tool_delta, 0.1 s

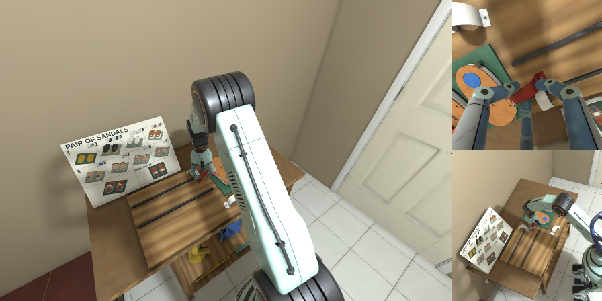R -103 636 579, 1 100 -1, -94 1 35, 32, tips 0 -22 146, 23 13 147, -20 12 147. Base. Camera 737, 0 65 76, 100 0 0

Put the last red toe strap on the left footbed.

R448493501500499505497t500502500i500500500m502497500 B500500500
